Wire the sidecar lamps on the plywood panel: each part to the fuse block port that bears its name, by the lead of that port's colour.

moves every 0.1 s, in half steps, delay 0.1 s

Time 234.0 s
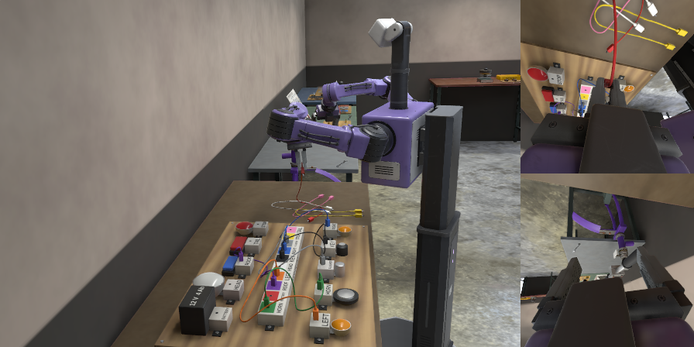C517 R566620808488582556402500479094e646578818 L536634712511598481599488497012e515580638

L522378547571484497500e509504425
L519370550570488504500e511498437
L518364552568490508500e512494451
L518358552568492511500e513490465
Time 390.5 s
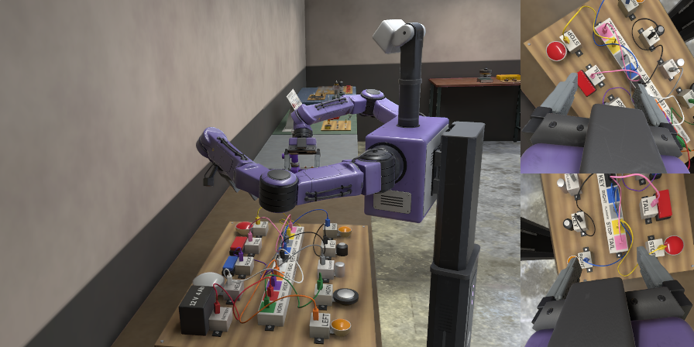C517 R531631666491585448402500518094e607581740 L485630625544584531558500418094e507600540

done
